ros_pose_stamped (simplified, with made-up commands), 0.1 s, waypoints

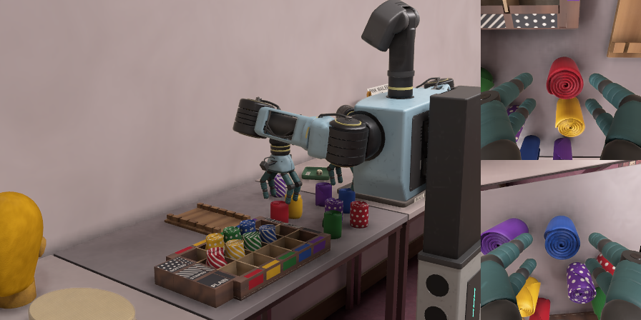R 367 -283 917, 0 0 -100, -99 16 0, 66, tips 19 -41 131, 19 41 131, -19 41 131, -19 -41 131. L 464 -46 918, -1 0 -100, 100 -4 -1, 66, tips 19 41 131, 19 -41 131, -19 -41 131, -19 41 131. Base. Camera -633 1519 1536, 60 -76 -25, -78 -62 -2
right_pose: {position: {x: 0.3672, y: -0.2829, z: 0.9171}, orientation: {x: -0.647, y: 0.762, z: 0.001, w: 0.002}}
right_gripper: {position: 0.0659}
right_thumb: {thumb_x: 0.0188, thumb_y: -0.0412, thumb_z: 0.1312}
right_index: {index_x: 0.0186, index_y: 0.0410, index_z: 0.1312}
right_middle: {middle_x: -0.0186, middle_y: 0.0407, middle_z: 0.1310}
right_ring: {ring_x: -0.0186, ring_y: -0.0411, ring_z: 0.1310}
left_pose: {position: {x: 0.4640, y: -0.0462, z: 0.9176}, orientation: {x: -0.721, y: -0.692, z: 0.002, w: 0.004}}
left_gripper: {position: 0.0662}
left_thumb: {thumb_x: 0.0186, thumb_y: 0.0411, thumb_z: 0.1307}
left_index: {index_x: 0.0186, index_y: -0.0414, index_z: 0.1308}
left_middle: {middle_x: -0.0186, middle_y: -0.0411, middle_z: 0.1308}
left_ring: {ring_x: -0.0186, ring_y: 0.0410, ring_z: 0.1308}
base: {forward: 0.0000, left: 0.0000, turn_left: 0.000}

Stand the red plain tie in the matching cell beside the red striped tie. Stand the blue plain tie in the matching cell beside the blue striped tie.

right_pose: {position: {x: 0.3669, y: -0.2827, z: 0.9173}, orientation: {x: -0.647, y: 0.762, z: 0.001, w: 0.001}}
right_gripper: {position: 0.0669}
right_thumb: {thumb_x: 0.0188, thumb_y: -0.0415, thumb_z: 0.1308}
right_index: {index_x: 0.0186, index_y: 0.0413, index_z: 0.1309}
right_middle: {middle_x: -0.0186, middle_y: 0.0418, middle_z: 0.1309}
right_ring: {ring_x: -0.0186, ring_y: -0.0416, ring_z: 0.1309}
left_pose: {position: {x: 0.4702, y: -0.0468, z: 0.9169}, orientation: {x: -0.720, y: -0.694, z: -0.001, w: -0.002}}
left_gripper: {position: 0.0674}
left_thumb: {thumb_x: 0.0186, thumb_y: 0.0417, thumb_z: 0.1310}
left_index: {index_x: 0.0186, index_y: -0.0414, index_z: 0.1310}
left_middle: {middle_x: -0.0186, middle_y: -0.0417, middle_z: 0.1310}
left_ring: {ring_x: -0.0186, ring_y: 0.0416, ring_z: 0.1310}
base: {forward: 0.0001, left: -0.0001, turn_left: 0.000}
